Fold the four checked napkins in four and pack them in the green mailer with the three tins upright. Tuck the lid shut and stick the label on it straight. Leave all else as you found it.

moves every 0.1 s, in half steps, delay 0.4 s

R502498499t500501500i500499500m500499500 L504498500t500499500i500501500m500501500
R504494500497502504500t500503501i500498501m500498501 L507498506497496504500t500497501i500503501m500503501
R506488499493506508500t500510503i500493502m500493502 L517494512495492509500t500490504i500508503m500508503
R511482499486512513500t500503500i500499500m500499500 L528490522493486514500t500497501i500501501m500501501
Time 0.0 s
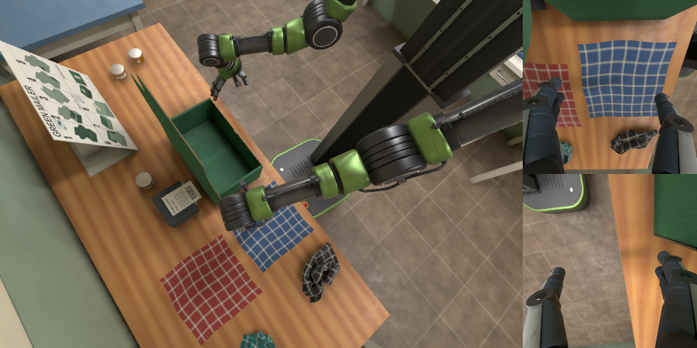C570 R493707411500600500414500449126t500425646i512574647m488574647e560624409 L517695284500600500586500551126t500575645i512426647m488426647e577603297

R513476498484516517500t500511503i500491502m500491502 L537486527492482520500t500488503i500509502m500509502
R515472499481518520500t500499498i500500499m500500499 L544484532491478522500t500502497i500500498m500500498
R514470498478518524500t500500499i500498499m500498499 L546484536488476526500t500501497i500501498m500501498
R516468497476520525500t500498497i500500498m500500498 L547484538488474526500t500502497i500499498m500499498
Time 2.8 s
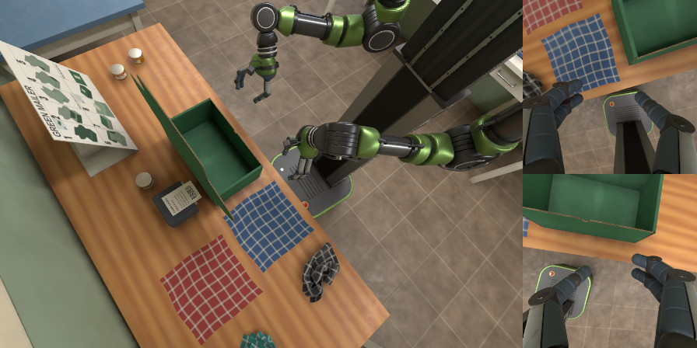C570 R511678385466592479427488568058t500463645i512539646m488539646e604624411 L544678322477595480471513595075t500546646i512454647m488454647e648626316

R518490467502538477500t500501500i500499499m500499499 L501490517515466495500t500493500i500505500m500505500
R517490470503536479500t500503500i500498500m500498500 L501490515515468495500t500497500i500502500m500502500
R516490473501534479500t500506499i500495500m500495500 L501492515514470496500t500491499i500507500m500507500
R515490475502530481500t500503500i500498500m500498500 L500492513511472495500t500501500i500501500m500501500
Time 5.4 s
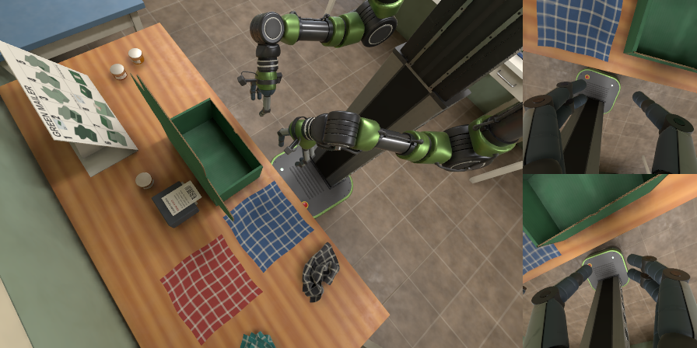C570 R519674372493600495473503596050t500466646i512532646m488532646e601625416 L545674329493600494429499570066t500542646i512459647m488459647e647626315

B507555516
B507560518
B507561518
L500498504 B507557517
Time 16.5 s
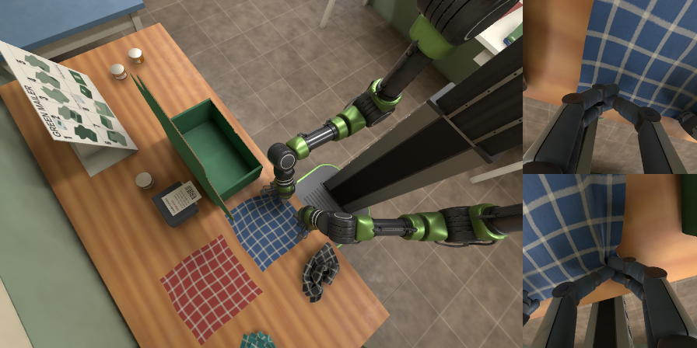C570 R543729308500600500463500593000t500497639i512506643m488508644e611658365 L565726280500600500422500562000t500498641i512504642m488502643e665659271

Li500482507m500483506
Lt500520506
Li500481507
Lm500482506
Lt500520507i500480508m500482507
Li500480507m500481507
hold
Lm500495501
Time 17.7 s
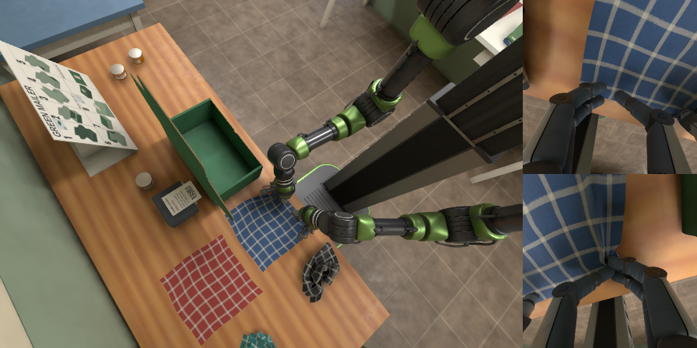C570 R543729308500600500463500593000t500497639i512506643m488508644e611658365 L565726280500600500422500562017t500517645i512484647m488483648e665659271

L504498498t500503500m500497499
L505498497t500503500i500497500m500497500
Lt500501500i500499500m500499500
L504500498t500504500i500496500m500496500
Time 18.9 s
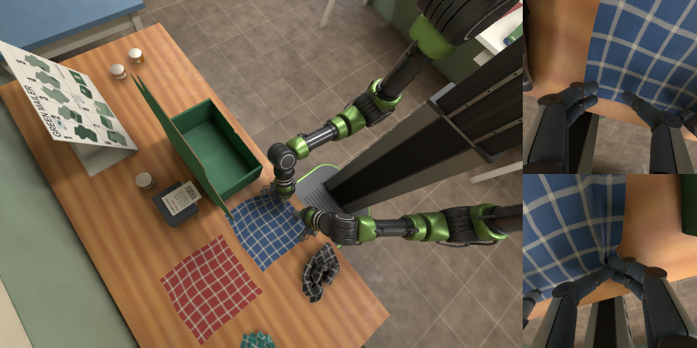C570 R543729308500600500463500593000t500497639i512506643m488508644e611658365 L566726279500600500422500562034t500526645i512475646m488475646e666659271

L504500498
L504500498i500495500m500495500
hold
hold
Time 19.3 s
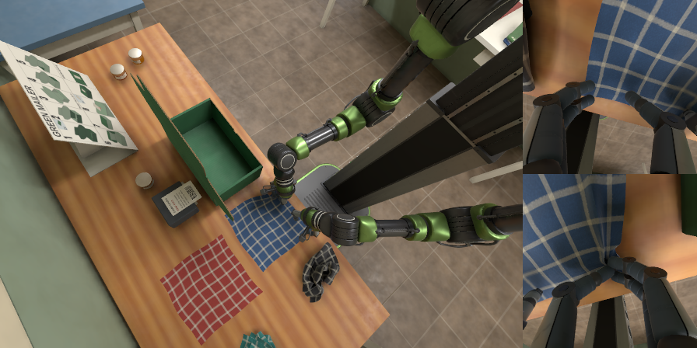C570 R543729308500600500463500593000t500497639i512506643m488508644e611658365 L566726279500600500422500562045t500531645i512470647m488470646e666659271

Lt500502500i500498500m500498500
Lt500503500i500497500m500497500
L502498499
hold
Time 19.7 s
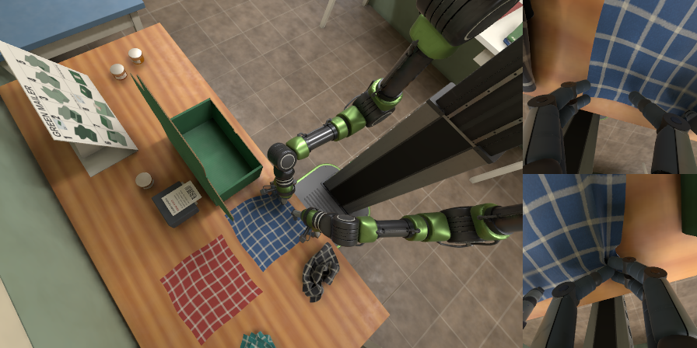C570 R543729308500600500463500593000t500497639i512506643m488508644e611658365 L567726278500600500422500562056t500537645i512464646m488464646e666659271

Lt500502500i500498500m500498500
Lt500503500i500497500m500497500
Lt500503500i500497500
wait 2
L503502501
L503504501
L503508501
L502510499
L500512500
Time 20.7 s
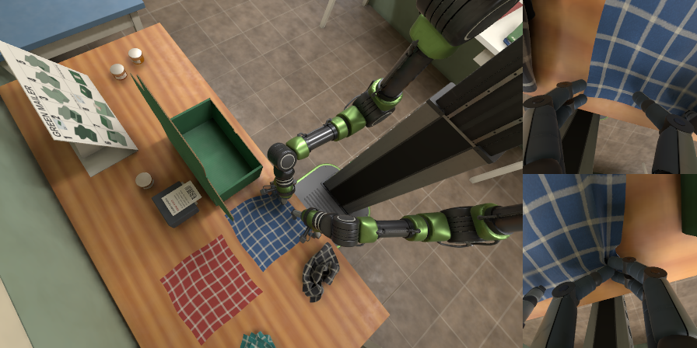C570 R543729308500600500463500593000t500497639i512506643m488508644e611658365 L567726278500600500422500562065t500542645i512459646m488460646e666659271

L500510500
L500508500
L503504501
hold
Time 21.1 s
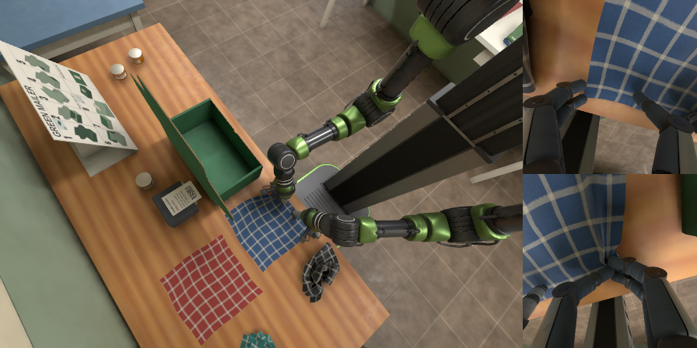C570 R543729308500600500463500593000t500497639i512506643m488508644e611658365 L567727278500600500422500562065t500542645i512459646m488460646e666659271

hold
Lm500499501
hold
Lt500499500i500501500m500500501
hold
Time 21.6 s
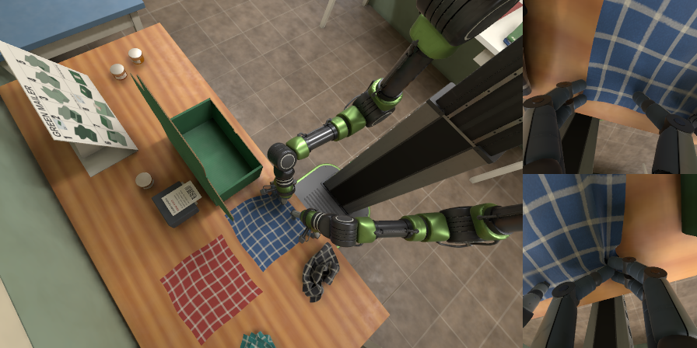C570 R543729308500600500463500593000t500497639i512506643m488508644e611658365 L567728278500600499422500562064t500541645i512460646m488460647e666659271

L501502502m500501500
L499502503t500495500i500504500m500504500
Lt500499500i500501500m500501500
L499502503t500492499i500506499m500507499
L499502503t500486498i500511499m500512499
Lt500485498i500512499m500513499
L499500503i500509499m500510499
L499500503t500497500i500503500m500504500
Lt500503501i500499501m500500501
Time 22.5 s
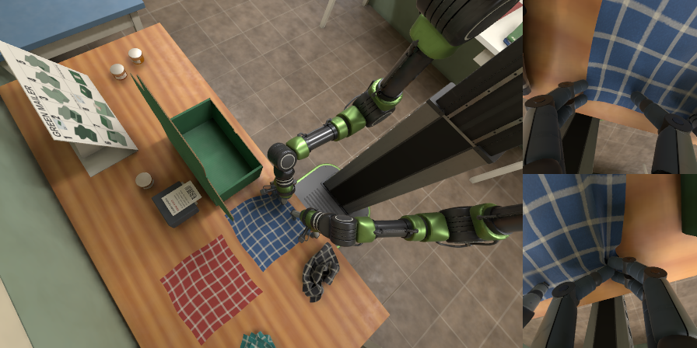C570 R543729308500600500463500593000t500497639i512506643m488508644e611658365 L567728279500600499422500562056t500536645i512464646m488463646e665659271

L499500503t500510502i500493501m500494501
L499500503t500510502i500493501m500493501
Lt500509501i500493501m500492501
Lt500507500i500497500m500494501
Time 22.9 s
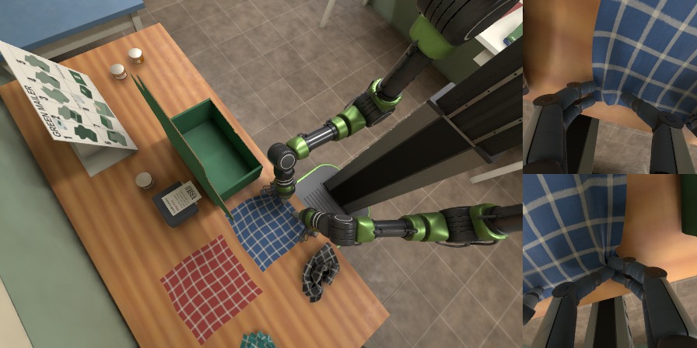C570 R543729308500600500463500593000t500497639i512506643m488508644e611658365 L566728279500600500422500562034t500524644i512473645m488473645e665659271

L500502500t500505500m500495501
Lt500502500i500501500m500498501
Lt500495500i500503500m500502500
L501502502t500490498i500507499m500506499
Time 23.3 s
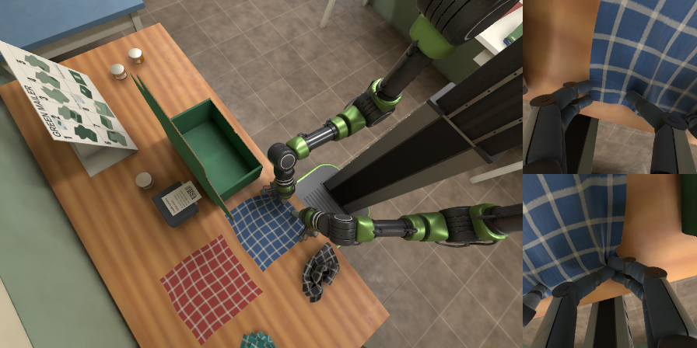C570 R543729308500600500463500593000t500497639i512506643m488508644e611658365 L566728279500600500422500562050t500534645i512467647m488467646e665659270

Lt500485497i500510498m500510498
Lt500489498m500509499
Lt500494500i500505500
L498498501t500507503i500495502m500496502
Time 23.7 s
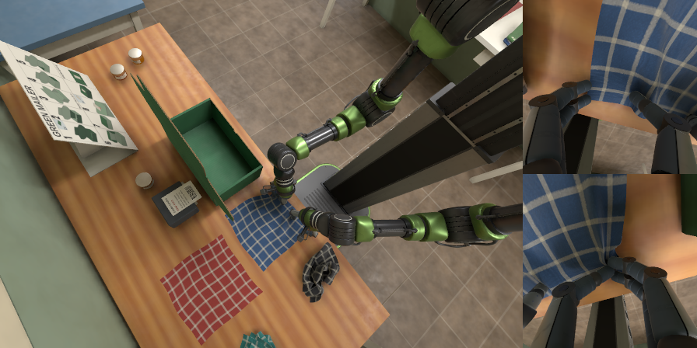C570 R543729308500600500463500593000t500497639i512506643m488508644e611658365 L566728279500600500422500562051t500535645i512468646m488466646e665659270

Lt500509502i500493502m500492502
L499500503t500509502m500491502
Lt500506500
L501502502t500505501m500495501
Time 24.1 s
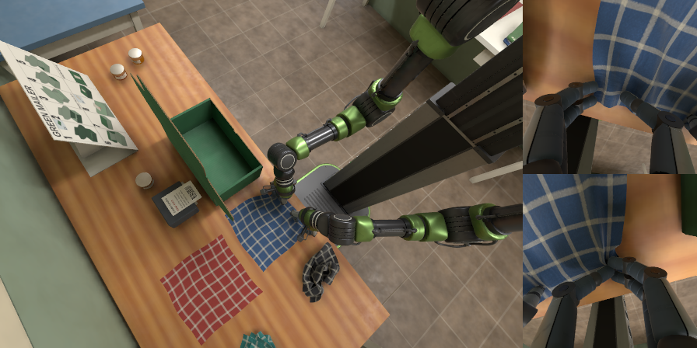C570 R543729308500600500463500593000t500497639i512506643m488508644e611658365 L566728279500600500422500562030t500523643i512476645m488475645e665659271

Lt500502500i500501500m500498501
Lt500496500i500503500m500501500
L501502502t500491498i500506499m500506499
Lt500487497i500509498m500509498
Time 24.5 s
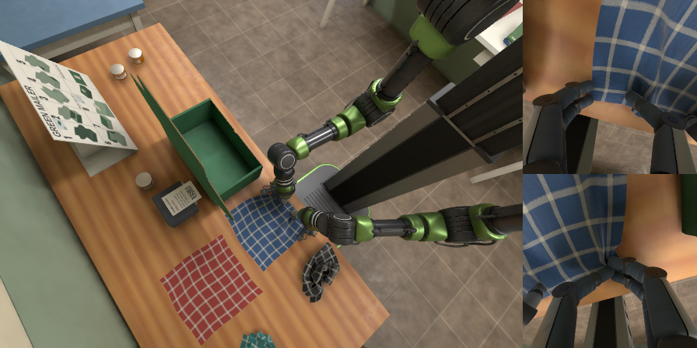C570 R543729308500600500463500593000t500497639i512506643m488508644e611658365 L565728280500600500422500562046t500532645i512470647m488469646e664659271

Lm500508499
Lt500496500i500504500
Lt500500501
Lm500500501
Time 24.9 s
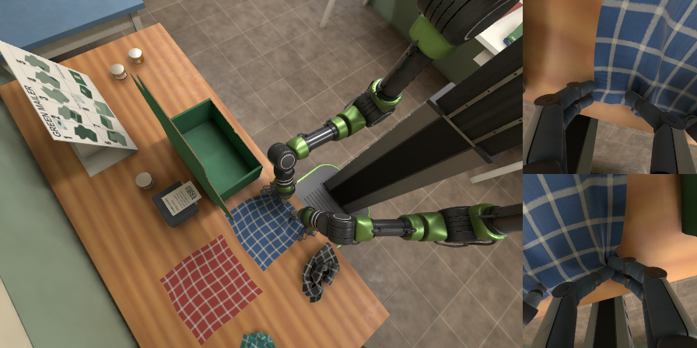C570 R543729308500600500463500593000t500497639i512506643m488508644e611658365 L565728280500600500422500562035t500526644i512475646m488473646e664659270

Lt500501501m500500501
Lt500501501
Lt500501501
Li500499501
Lt500502501m500499501
L500502500t500501500
Lt500496499i500504499m500503500
Lt500491497i500507498m500506498
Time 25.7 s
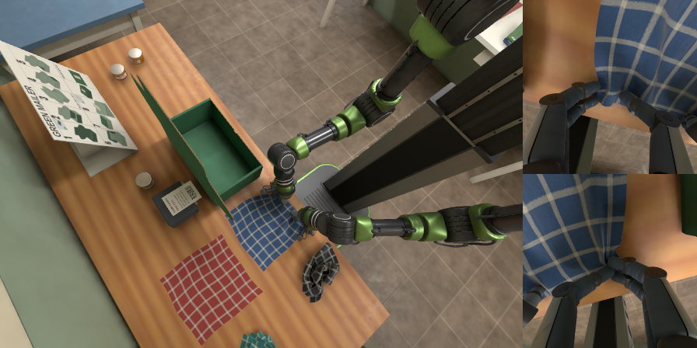C570 R543729308500600500463500593000t500497639i512506643m488508644e611658365 L565728280500600500422500562028t500523645i512478647m488477646e664659270

Li500507498m500507498
Lt500490497i500508498m500509498
Lt500490497i500509498m500509498
L501500502t500488495i500511496m500511497
Lt500490496i500509497m500509497
Lt500493498i500507498m500507498
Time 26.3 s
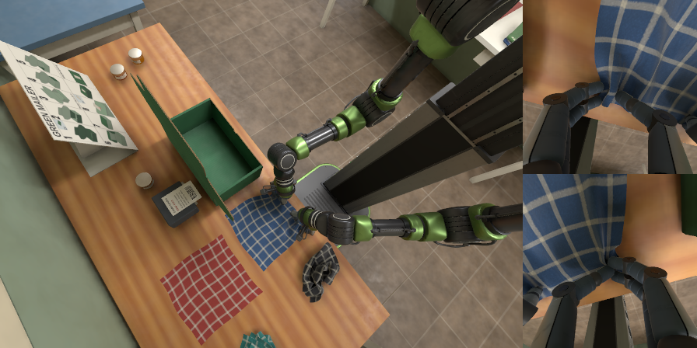C570 R543729308500600500463500593000t500497639i512506643m488508644e611658365 L565729280500600500422500562013t500514642i512485645m488484644e664659270

Lt500496500i500504500m500504500
Lt500492498i500508498m500507498
L501500502t500491496i500509497m500509497
L501500502t500487493i500513495m500512495
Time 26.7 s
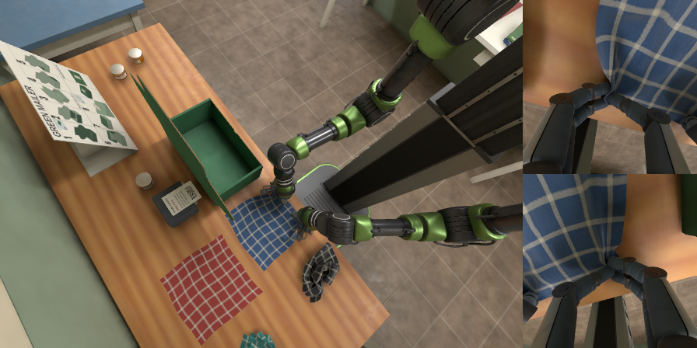C570 R543729308500600500463500593000t500497639i512506643m488508644e611658365 L565729280500600500422500562000t500505640i512492643m488492643e664659270

Lm500512495
Lt500486493i500513494m500512495
L500500500t500482490i500517492m500515493
Lt500482489m500516492
L501500502t500482489i500518491
L501500502m500516492
Lt500482489
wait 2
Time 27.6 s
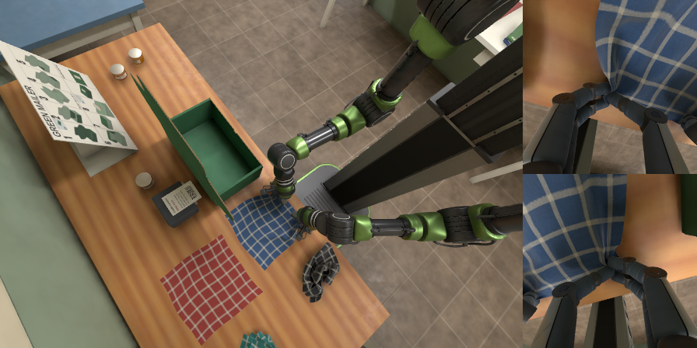C570 R543729308500600500463500593000t500497639i512506643m488508644e611658365 L564729280500600500422500562000t500504640i512493644m488494644e664659271

R503490501 L504488498
R505476502499500503500 L505476497498500501500
R505460502497500504500m500482491 L508460494497500504500
R507450501496500506500t500517490 L511450495496500506500
R507444501496500506500 L513444494496500506500
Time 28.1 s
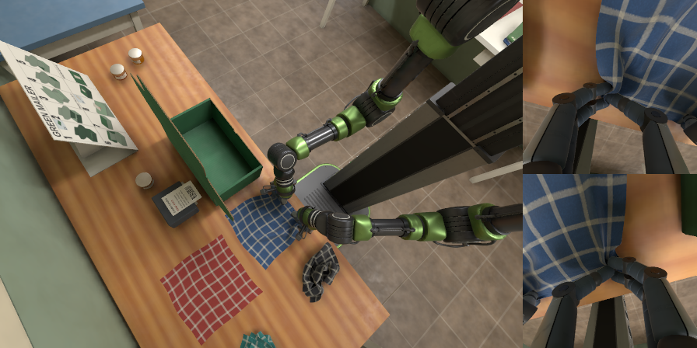C570 R543729308500600500463500593000t500497639i512506643m488508644e611658365 L564728280500600500422500562000t500504640i512493644m488494644e664659271

R510442502496500506500i500484492 L513442494496500506500
R507442501496502506500 L510444493495500504500
R505446502495500504500 L510448493495500504500
R505454502495500504500 L508456494495500504500
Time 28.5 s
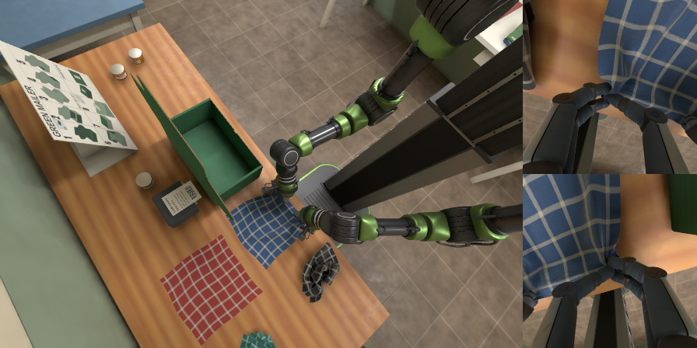C570 R544721308497600498463501593000t500497640i512506643m488508644e614658367 L566721279497600498422499562000t500504640i512493644m488494644e667659271

R503462501 L509464496
R503476501 L507476497
L505488497498500501500
hold
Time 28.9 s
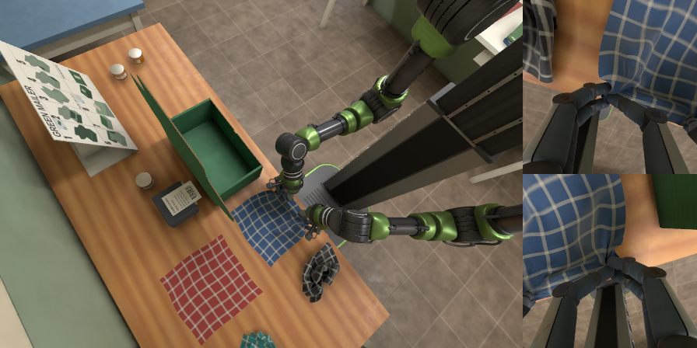C570 R545712308494600496463502593000t500497640i512505643m488507644e617657368 L567712278494600496422498562000t500504640i512493644m488494644e670659271

Rm500482491
Lt500481489
hold
R499492503499500503500t500518490 L502492499m500516492
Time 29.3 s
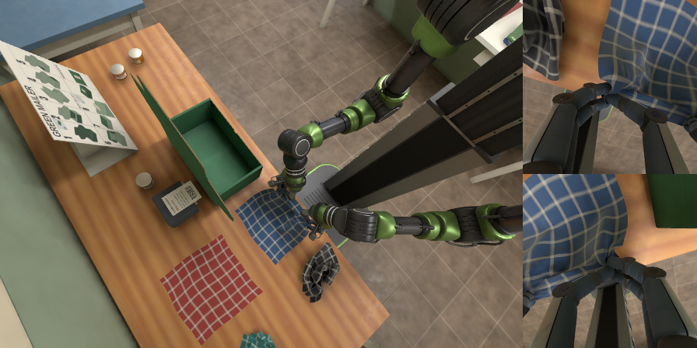C570 R545709307494600495463503593000t500497640i512505643m488507644e618657369 L567709278493600495422498562000t500504640i512493644m488494644e671659271

R498478501 L501478497499500503500
R496462502498500505500 L502462495497500504500
R496448500496500506500 L501448493495500504500
R496436500496500506500t500518489m500481490 L502438490494500505500i500518491
R493428499494500507500 L500430491494500505500
R493422499494502507500 L501424488494500507500
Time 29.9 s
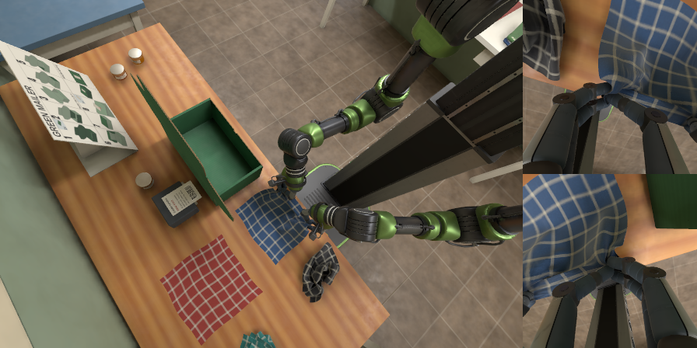C570 R545707307493600494463503593000t500497640i512505644m488507645e618657369 L567707278492600495422497562000t500504640i512493644m488494644e671659271

R491418500495502509500 L501420488494500507500
R491416500495500509500i500484492 L500416487493500508500t500480488m500516491
R491416500495500509500 L500416487492500506500
R491418500495500509500 L500418487492500506500
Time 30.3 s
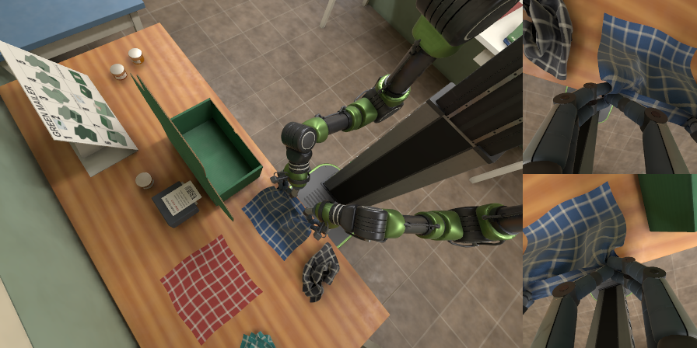C570 R544697307489599491462504593000t500497640i512505644m488507645e618657369 L567697276489599492422496562000t500504641i512494644m488495644e671659271

R489420501495502509500t500519489 L502420486494498505500
R490424502 L502426486494498505500
R490432502496502506500 L503434488494498505500i500518491
R493442503498500505500t500520488 L503444488494500505500
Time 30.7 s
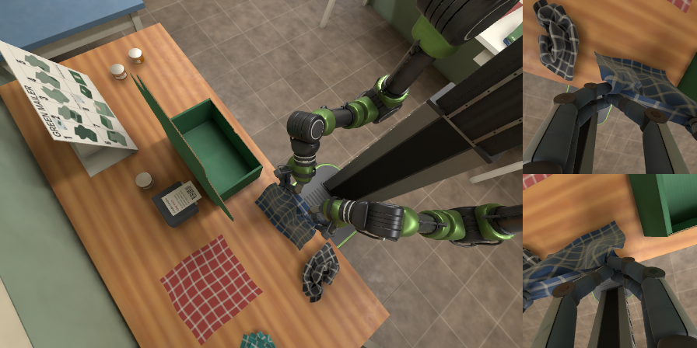C570 R543683306485598488462506592000t500496640i512504644m488507645e616657368 L566683275484598489422494563000t500504641i512494644m488495644e669659271

R493452503498500505500m500482490 L504454489
R495464503 L505466491496500502500i500518490
R495480504
L506492493
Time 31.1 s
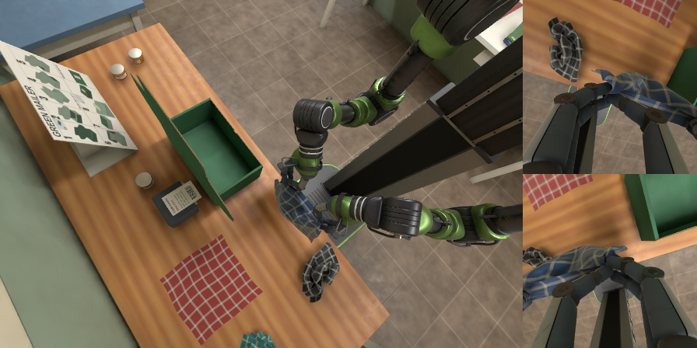C570 R542671305481597485462507592000t500496641i512504644m488506645e613658366 L565671274480597486422493562000t500505641i512494644m488495644e665659271

R496498506501502502500
hold
hold
hold
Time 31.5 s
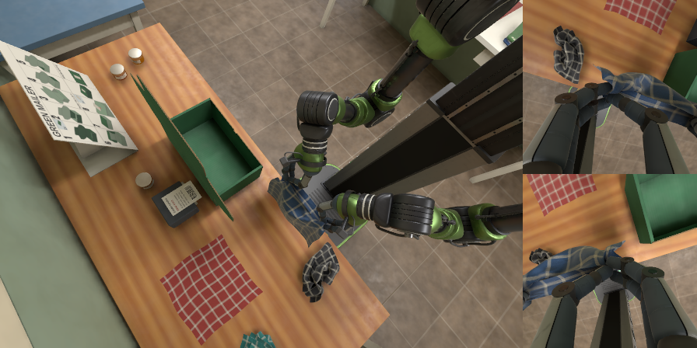C570 R541666305480597484462507592000t500496641i512504644m488506645e611658365 L565666273479597486423492563000t500505641i512495645m488496644e664659271

hold
hold
hold
hold
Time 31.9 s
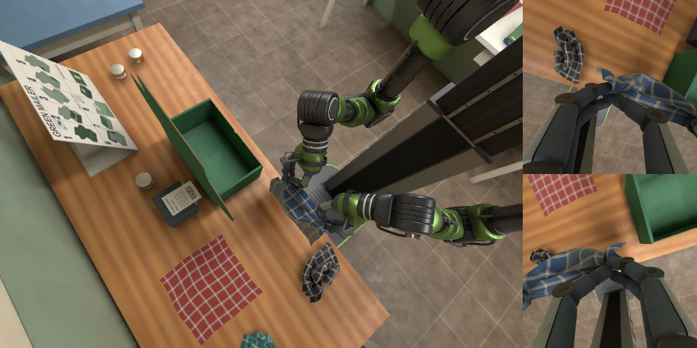C570 R541666305480597484462507592000t500496641i512504644m488506645e611658365 L565665273479597486423492563000t500505641i512495645m488496644e664659271

hold
hold
hold
hold
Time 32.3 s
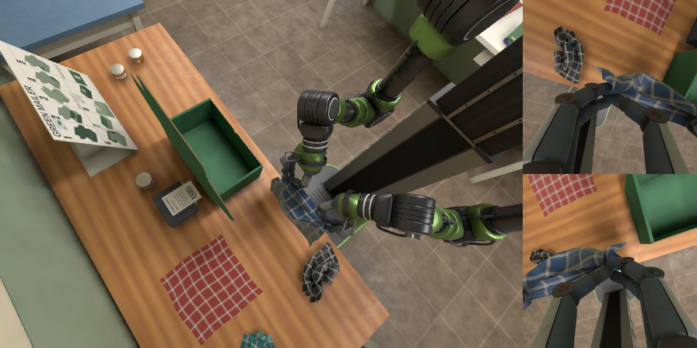C570 R541666305480597484462507592000t500496641i512504644m488506645e611658365 L565665273479597486423492563000t500505641i512495645m488496644e664659271

hold
hold
hold
hold
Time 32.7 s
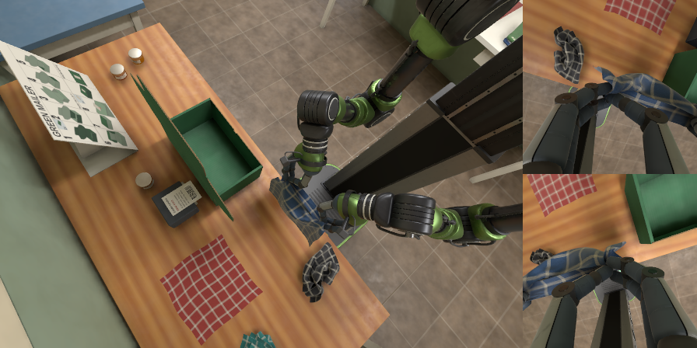C570 R541666305480597484462507592000t500496641i512504644m488506645e611658365 L565665273479597486423492563000t500505641i512495645m488496644e664659271

hold
hold
hold
hold
R508502512499500503500 L514504502496500500500
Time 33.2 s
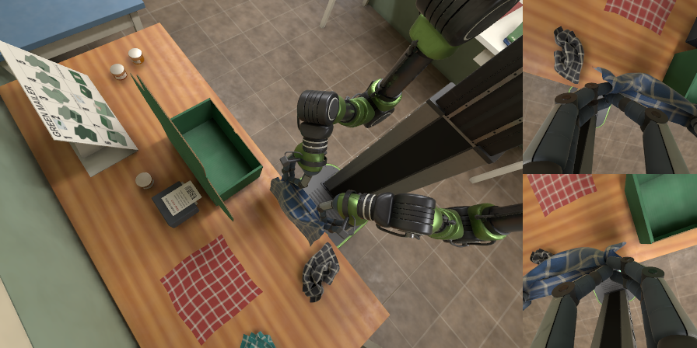C570 R541666305480597484462507592000t500496641i512504644m488506645e611658365 L565665273479597486423492563000t500505641i512495645m488496644e664659271

R518506520498500505500 L523508511495500503500
R533510527497502508500 L535512523494500505500
R541512531495502509500 L543514530494500507500
R544514532495502509500i500484491 L547516533493498508500
R543516530495500509500 L544518532
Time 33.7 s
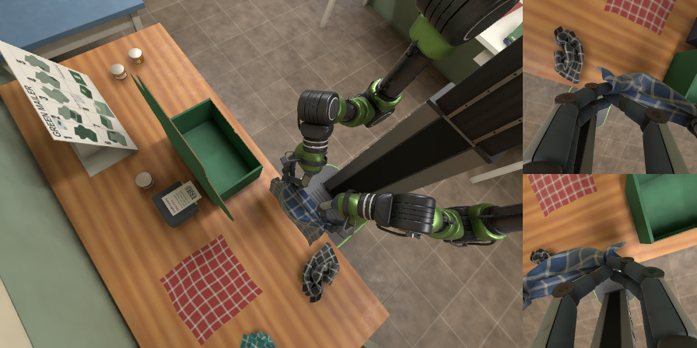C570 R542666305479596483462508592000t500496641i512504644m488506645e613658366 L566666274478596485423493563000t500505641i512495645m488496644e665659271

R536518525 L534518526494500505500
R525520519498500505500 L525520519
R509520509 L509520509
R495522498 L496522497
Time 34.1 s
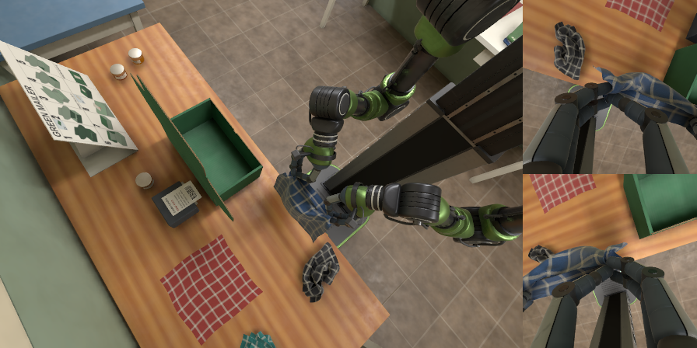C570 R549668310475595481462509592000t500496641i512504644m488506645e626654372 L572668279474595481423491563000t500505641i512495645m488495644e675658269

R481524487 L482524486
R470524479 L472526478
R460526472 L462526471
R456528468 L456528468
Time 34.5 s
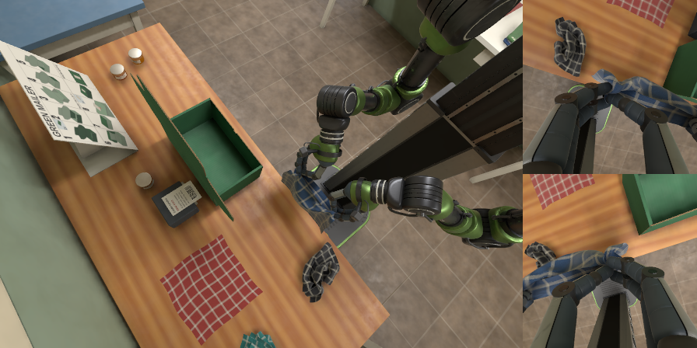C570 R552671312473594480462509592000t500496641i512504644m488506645e633652375 L575671281473594480423491563000t500505641i512495645m488495644e680658268

R453530467 L454530464
R453530467 L457532465
R456532468 L458532467
R457534470 L460534468
